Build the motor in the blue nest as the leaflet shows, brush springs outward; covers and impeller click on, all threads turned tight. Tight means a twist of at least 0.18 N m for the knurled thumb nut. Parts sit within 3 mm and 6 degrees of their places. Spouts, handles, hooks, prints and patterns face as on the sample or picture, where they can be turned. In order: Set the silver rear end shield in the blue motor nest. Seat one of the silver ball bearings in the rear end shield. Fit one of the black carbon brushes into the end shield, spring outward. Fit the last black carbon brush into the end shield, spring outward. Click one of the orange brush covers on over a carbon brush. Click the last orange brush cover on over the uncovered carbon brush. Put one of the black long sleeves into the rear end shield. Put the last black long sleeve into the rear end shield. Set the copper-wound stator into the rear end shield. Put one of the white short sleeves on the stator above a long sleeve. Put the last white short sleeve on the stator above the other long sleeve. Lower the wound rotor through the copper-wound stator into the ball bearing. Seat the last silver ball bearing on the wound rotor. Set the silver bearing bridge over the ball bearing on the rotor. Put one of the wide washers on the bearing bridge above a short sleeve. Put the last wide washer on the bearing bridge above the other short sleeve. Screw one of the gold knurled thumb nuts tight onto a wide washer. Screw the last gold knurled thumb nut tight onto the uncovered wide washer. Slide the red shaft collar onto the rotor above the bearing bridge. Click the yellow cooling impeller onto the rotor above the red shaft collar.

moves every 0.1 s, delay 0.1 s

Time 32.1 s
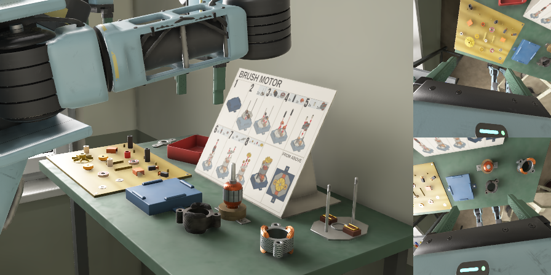C515 R496561538500600500562500421110e518517464 L429545617500600499562500422110e354491598

hold
R500504500e501515504 L500504500
R500513500e503543508 L500513500e503502497
R500521501e502562511 L501521501499500501500e504505495
R500520501e499561513 L501519500e503509496
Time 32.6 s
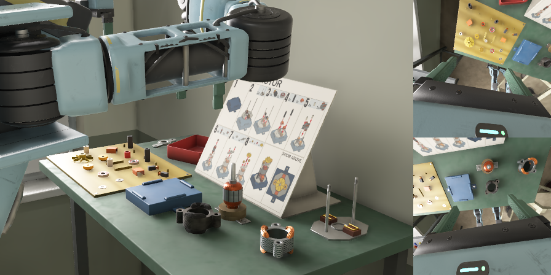C515 R496567538500600500562500421110e519532467 L429550617499600499562500422110e355492597

R500512500e496549512 L500512500e500509496
R500504500e496530509 L499504499501500499500e498502496
R500499500e497510505 L499499500
Re499501501
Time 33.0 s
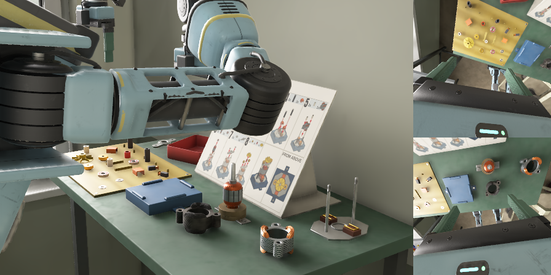C515 R496569538500600500562500421110e517546470 L429553617500600499562500422110e355494596

hold
L500501500
hold
B503503500
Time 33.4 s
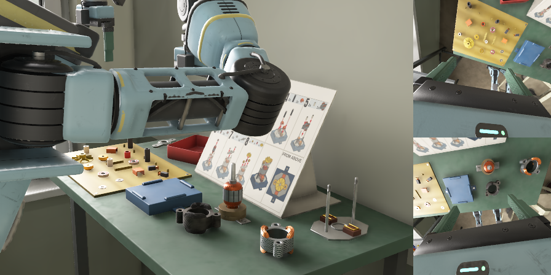C515 R496569538500600500562500421110e517546470 L429553617500600499563500422110e355494596

B507510500
B513518500
B518524500
B523529500
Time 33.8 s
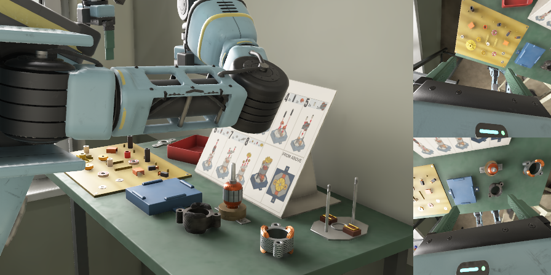C515 R496569546500600500562500421110e517546479 L428553625500600499563500422110e355494604

B525532500
B526533500
B525532500
B523530500
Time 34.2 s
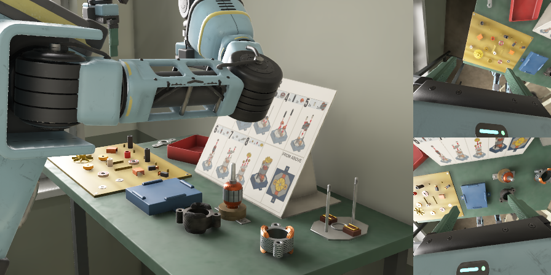C515 R496569564500600500562500421110e517546496 L428553643500600499563500422110e355494622

B519526500
B515520500
B510513501
B505506501
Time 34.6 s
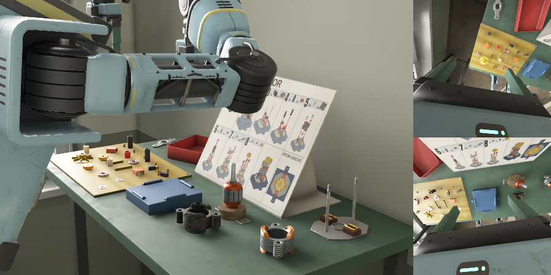C515 R495570575500600500562500421110e517546506 L428553654500600499563499422110e354494632

hold
hold
hold
hold
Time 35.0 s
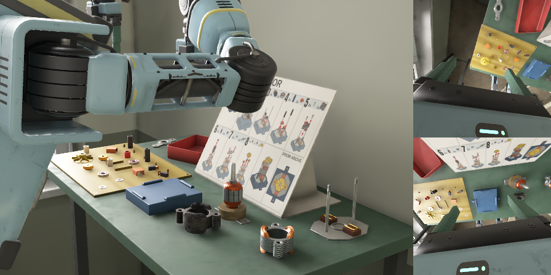C515 R495569575500600500562500421110e517546508 L428553654500600499563500422110e354494633

hold
hold
L498499501
L495499502500499500500
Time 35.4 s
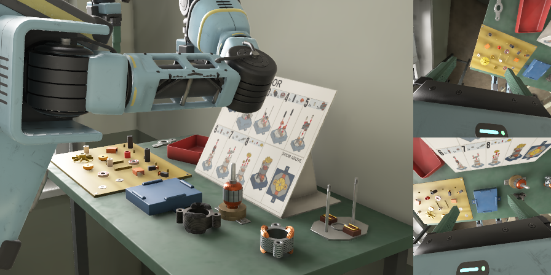C515 R495569575500600500562500421110e517546508 L427553655500600499563500422110e354494633

L491499505500497500500
L488499506501496500500
L484499508501495500500e487501498
L481500509501494500500e484501497
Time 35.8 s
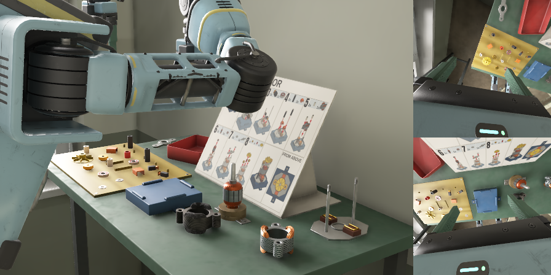C515 R495569576500600500562500421110e517546508 L423553657500600500566500425110e351495633

L478500509500494499500e481503497
L475501509500493499500e478506497
L472502510500492500500e477508497
L471505509499492500500e476510497
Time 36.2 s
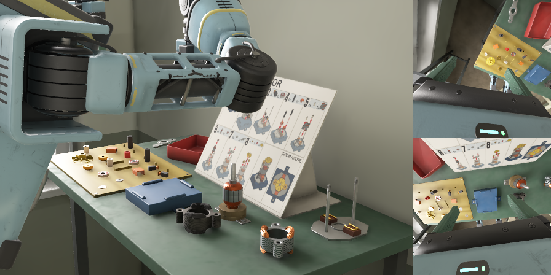C515 R495570575500600500562500421110e517546508 L412553661501600500574500433110e340497632

L471507507498492499500e475512496
L471509506498491499500e474515496
L472512504498491499500e475518497
L474515501497492498500e475521497
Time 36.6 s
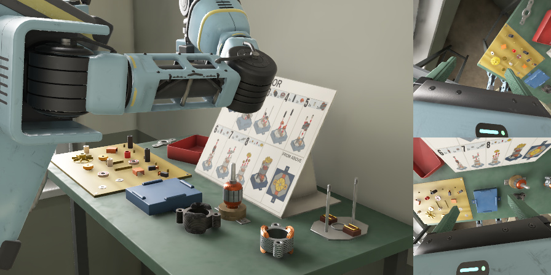C515 R495569575500600500562500421110e517546508 L400557663503600497582496443110e329504630

L477518499496493498500e477524498
L481520496495494498500e480526499
L485522494495495498500
L490524491494496498500
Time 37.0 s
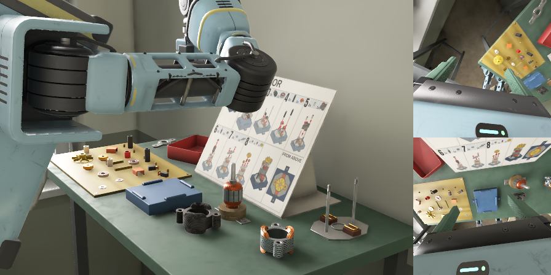C515 R495569576500600500562500421110e517546508 L392566662507599491587489451110e320516630

L496525489494497498500e490532502
L502525486494499498500e495533504
L508524484495500498500e500535506
L513523482495502498500e503533507
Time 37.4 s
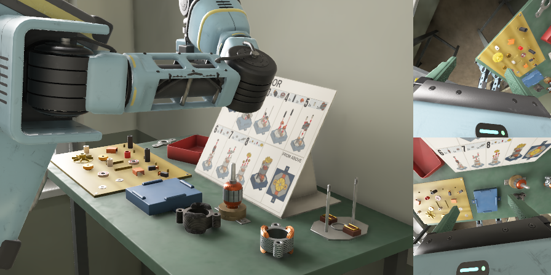C515 R495569575500600500562500421110e517546508 L392575657510598484587483454110e318526631

L518521481495504498500
L522518480496505499500e513530511
L525516478497506499500e518528511
L528512477499507499500e521525511
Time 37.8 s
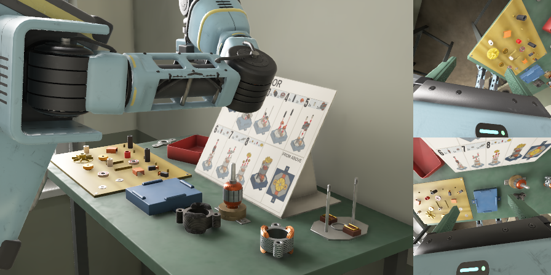C515 R495569576500600500562500421110e517546508 L400583649511597477584478450110e321540634

L529510477499508499500e523520511
L529506477500509500500e525517511
L529503477502509500500e528514511
L528501478503510500500e530508511
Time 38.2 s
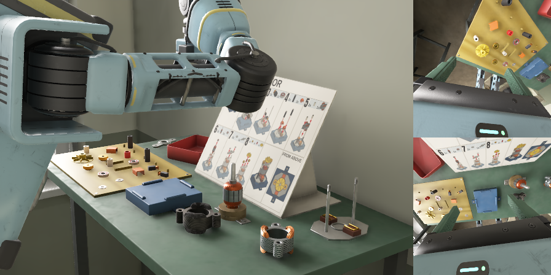C515 R495569576500600500562500421110e517546508 L414587637508597476576478439110e334550640

L526499479503510500500e529504510
L524498480504509500500e529501509
L522497481505509500500e528500507
L520496482506509501500e528497507
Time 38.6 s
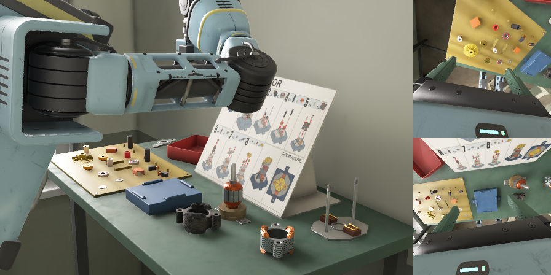C515 R495569575500600500562500421110e517546508 L424586629505598481566483427110e347551644

L518495484506508501500e526494506
L515495486506507501500e524494505
L513494488506506500500e522492503
L511495489506506501500e519492503
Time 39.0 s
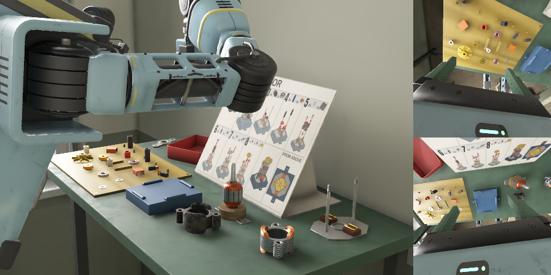C515 R495569575500600500562500421110e517546508 L431584622502600490558491419110e357549646

L509495491505505501500e518492502
L507497493505504501500e513493502
L506497494504503500500e511494501
L505497496503503500500e508495501
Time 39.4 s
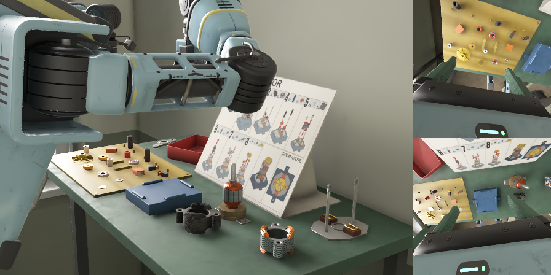C515 R496569575500600500562500421110e517546508 L434582619500600498553498415110e364546647

L503498497502502500500e507496500
L501499499501501500500
hold
L500500500
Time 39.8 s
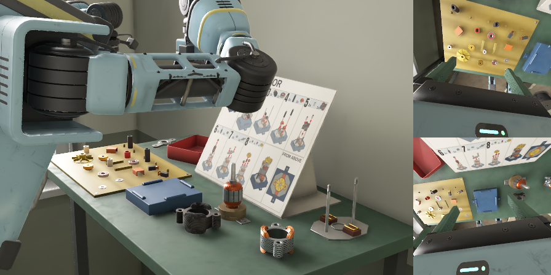C515 R495569575500600500562500421110e517546508 L435582619500600500551500414110e365545647

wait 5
R501500502501500500500
R503500505503499499500
R504500507505498498500
R505501509506498498500
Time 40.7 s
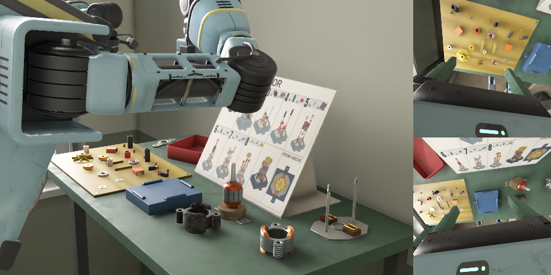C515 R496569577501600504563502422110e517546508 L435582619500600500551500414110e365545647

R507500511508497497500e503497495
R509499514509496496500e504496493
R511498516510496495500e504497493
R512498518512495495500e504499493
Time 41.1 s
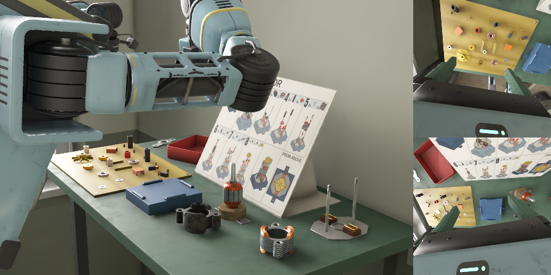C515 R500569582505599515566507426110e518545506 L435582618500600500551500414110e365544647

R513495520513493493500e504498492
R515493521514492491500e504498492
R517491523516492490500e505498491
R518488523516491489500e505497491
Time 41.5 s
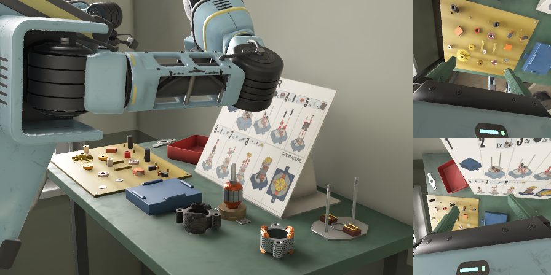C515 R507567592515591538576514436110e520544503 L435582619500600500551500414110e365545647

R519484523517489486500e505498490
R518480524518488484500e505498489
R517478523518487482500e505497489
R516473521517486480500e506495486
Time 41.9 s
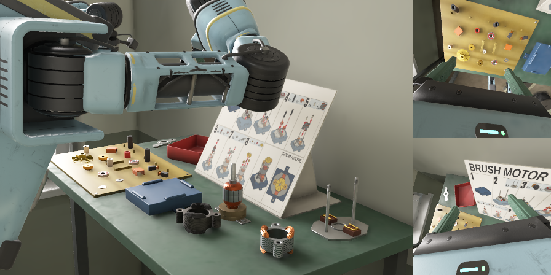C515 R515558602526574562588508454110e522543498 L435582619500600500551500414110e365544647

R514470519517484478500e506497485
R511467517517483475500e505498487
R508465515517483473500e505498486
R502463512517483471500e505497485
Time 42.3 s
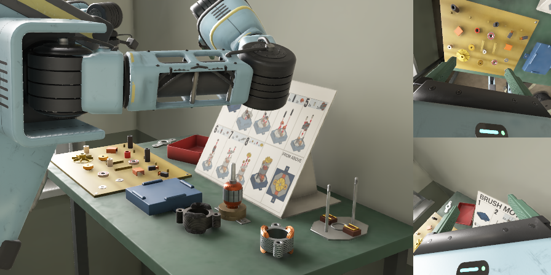C515 R519547609530550582595487473110e524542494 L435582618500600500551500414110e365544647

R497462507517482469500e505496484
R491463503516482467500e505497483
R485465499515481465500e504497484
R479468496515481464500e504497483
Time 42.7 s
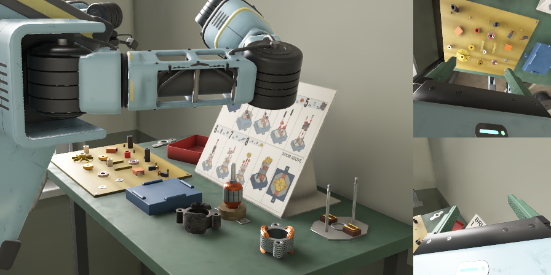C515 R516529611519512598580441492110e526540485 L435582618500600500551500414110e365544647

R474472491514481463500e504497482
R470478486514481461500e504499481
R468480480515481458500e503499481
R468484474516483454500
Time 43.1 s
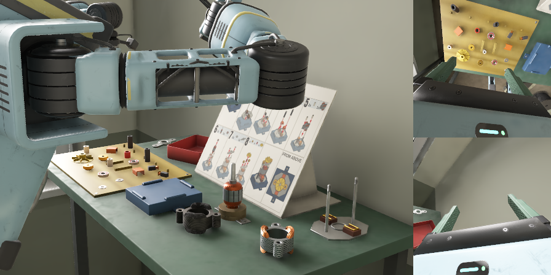C515 R504518606490488599536407493110e528538478 L435582619500600500551500414110e365545647

R468489469518484450500
R468497465519485448500
R469505463520486448500
R472514461520486448500
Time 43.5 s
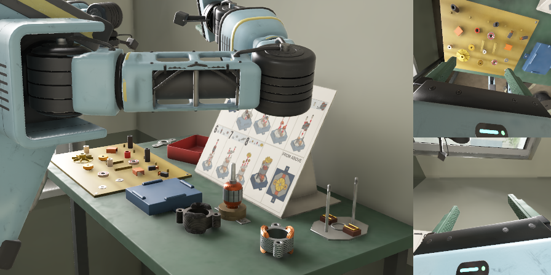C515 R490516591457483589466412467110e529540468 L435582619500600500551500414110e365544647

R476524460519485448500
R480532460517484449500e499502479
R485539461516484450500
R492543461514483451500
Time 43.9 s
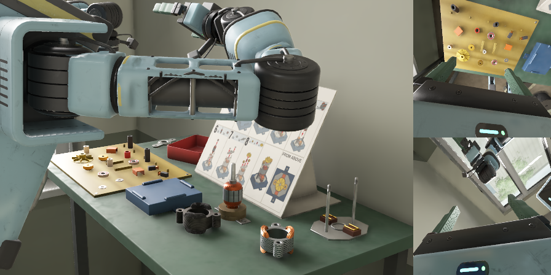C515 R482527577436502577429460442110e528542461 L435582619500600500551500414110e365544647

R499547460512482453500
R505548461510481456500
R511549461507481458500e497503482
R518547461505481460500e496503483
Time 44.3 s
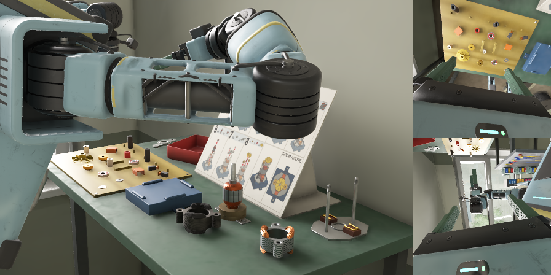C515 R483550558432542560445524420110e527543450 L435582619500600500551500414110e365545647

R522544461502481462500e496502484
R526540462500481465500e496500485
R529537462498481468500e496501486
R530531463496482471500e496500487
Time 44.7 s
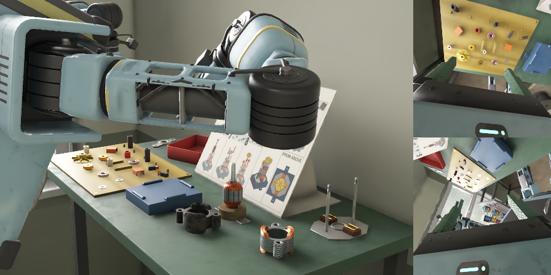C515 R494568541449574543488544411110e525544442 L435582619500600500551500414110e365545647

R531526464494483473500e496499487
R530522465493484476500e496499489
R529518466492486479500e496500489
R528514468491487481500e497500491
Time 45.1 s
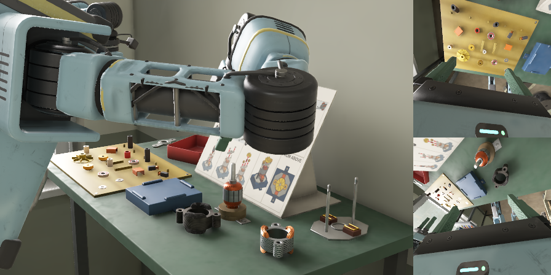C515 R506577528468591527520535408110e524543438 L435582619500600500551500414110e365544647

R526510470491488484500e497499491
R523507473492490486500e497499493
R520505475492492488500e497500493
R517503478493493490500
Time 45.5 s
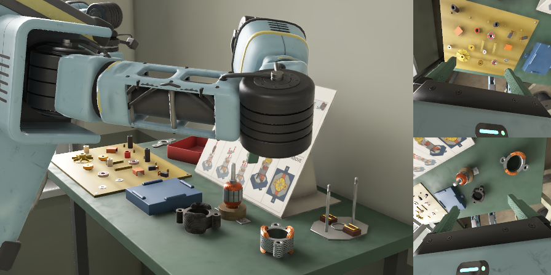C515 R517581514489599510543514411110e522543433 L435582618500600500551500414110e365545647

R514502482493494492500
R511501485494495494500
R509500489496496495500
R506500492497498497500
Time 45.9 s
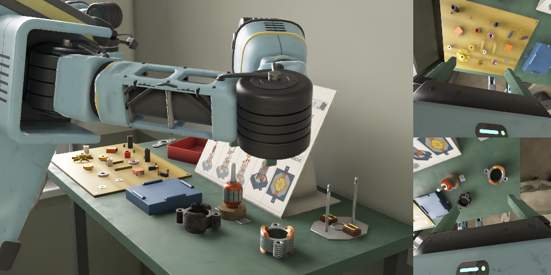C515 R522582507498600502550503413110e521543431 L435582619500600500551500414110e365545647

hold
R501500499
R500500500500500499500
R500500500
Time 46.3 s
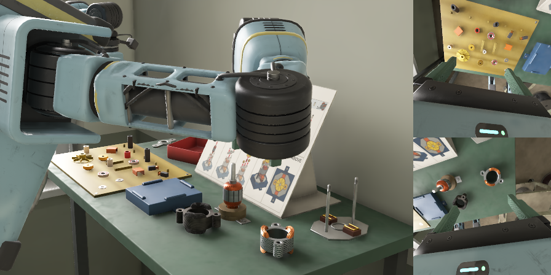C515 R523582506500600500551500414110e521543430 L435582619500600500551500414110e365545647

hold
R501500500500502500489
R503500501500508500500
R506500502500517500500
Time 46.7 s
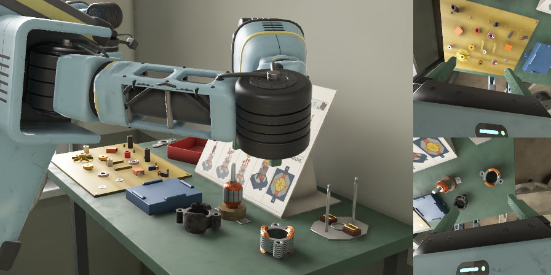C515 R524582506500600500546500411099e521543430 L435582619500600500551500414110e365545647

R510500504500531500500
R514500506500542500500
R516500506499548500500
R518500506499551500500
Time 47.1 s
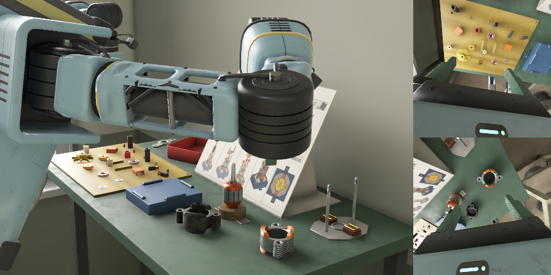C515 R529582508500600500492500400099e522543433 L435582619500600500551500414110e365545647

R518500506500552500500
R517500506500552500500
R517500506499552499500
R517500507499552499500e503498508
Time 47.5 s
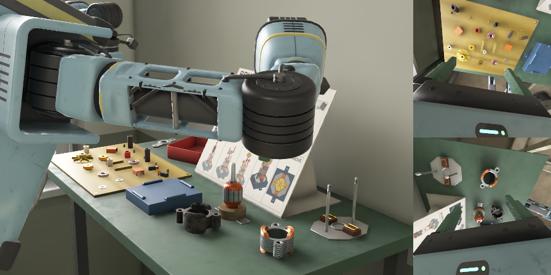C515 R536582510499600500431499427099e523544436 L435582618500600500551500414110e365545647

R518500507500552500500e503497509
R518500506500552500500e503498509
R517501506500552499500
R517500507500552499500
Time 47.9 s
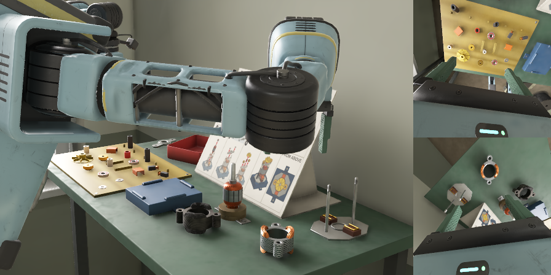C515 R544582513499600500400499505099e525544440 L435582619500600500551500414110e365545647

R517500507500551500500
R518500506499551500500
R518500506499552499500
R517500507500552499500
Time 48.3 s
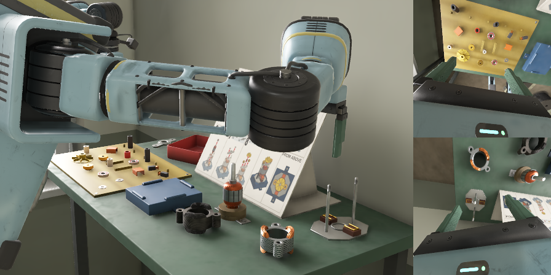C515 R552582516499600501432499573099e526544445 L435582619500600500551500414110e365545647

R517499506500552499500
R518500506500552500500e503498512
R518500506500552500500e503496512
R518501507500552499500
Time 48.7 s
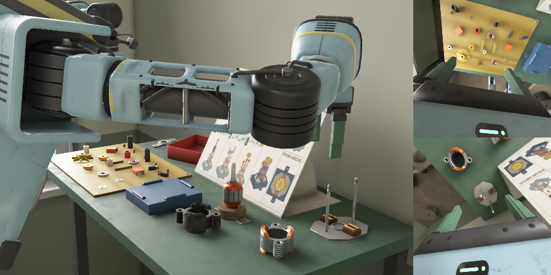C515 R559582519499600501502499600099e527544450 L435582619500600500551500414110e365544647

R518506506499552499500
R517514506500550500500
R515528506500546500500
R512536505500538500500
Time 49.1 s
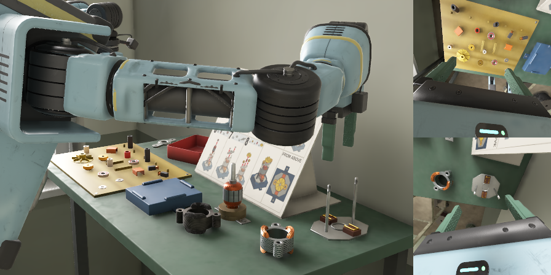C515 R566588521500600501568499573099e528547455 L435582619500600500551500414110e365544647

R508532503500525500500
R504520501500513499500
R502509500
hold
